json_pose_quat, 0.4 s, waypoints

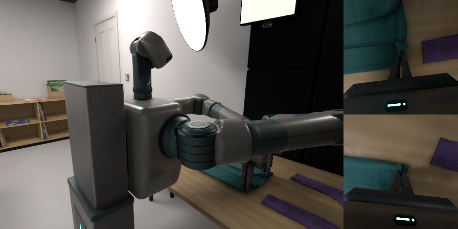R 637 -199 17, 0 -1 -100, 0 -100 1, 7. L 437 -203 18, -1 -1 -100, 1 -100 1, 7. Base. Camera -296 -562 512, 63 74 -22, 76 -65 0
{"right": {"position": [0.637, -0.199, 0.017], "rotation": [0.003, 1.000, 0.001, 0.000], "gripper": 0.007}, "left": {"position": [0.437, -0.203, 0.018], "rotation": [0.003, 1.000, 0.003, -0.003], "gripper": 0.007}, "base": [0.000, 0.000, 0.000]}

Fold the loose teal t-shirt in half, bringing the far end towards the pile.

{"right": {"position": [0.638, -0.186, 0.042], "rotation": [-0.001, 1.000, 0.001, -0.003], "gripper": 0.005}, "left": {"position": [0.438, -0.190, 0.043], "rotation": [-0.001, 1.000, -0.001, 0.001], "gripper": 0.004}}
